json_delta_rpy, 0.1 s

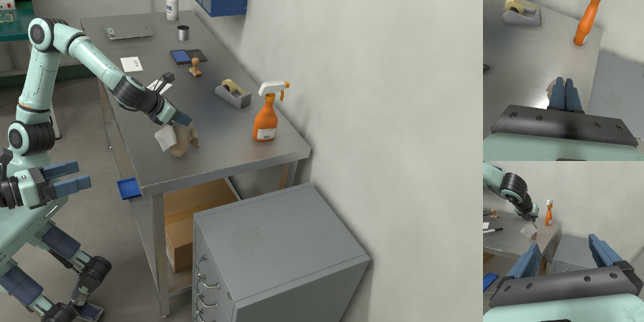R 286 -34 1063, 58 81 -7, 78 -53 32, 94. L 355 366 986, 42 63 -65, 83 -55 0, 6. Camera 818 -549 1714, -21 73 -65, 93 35 9

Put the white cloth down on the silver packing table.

{"left": {"position": {"x": -14.1, "y": 2.4, "z": -17.0}, "rotation": {"roll": 0.3, "pitch": 0.0, "yaw": -0.5}, "grip": 0.05}}
